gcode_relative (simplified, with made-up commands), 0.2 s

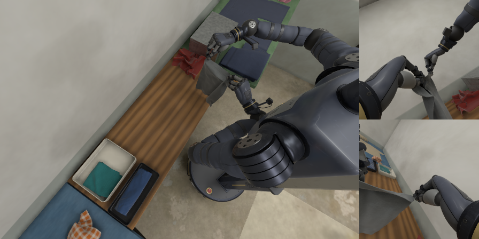R 514 -68 268, 13 60 -79, 16 77 61, 0, tips 14 47 125, 24 50 125, 4 44 124, -10 43 56, -22 42 51. L 357 -64 264, 92 -2 -39, -39 1 -92, 0, tips 14 -39 125, 22 -49 125, 8 -50 126, -11 -43 56, -22 -42 51. Base. Camera 155 435 876, 27 -28 -92, -60 -80 7

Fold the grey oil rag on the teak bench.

T1 G91 G1 X-5.9 Y5.3 Z12.8 A3.9 B-0.8 C3.5 S0.0
T2 G91 G1 X-6.6 Y4.2 Z15.1 A-0.1 B-0.4 C0.8 S0.0
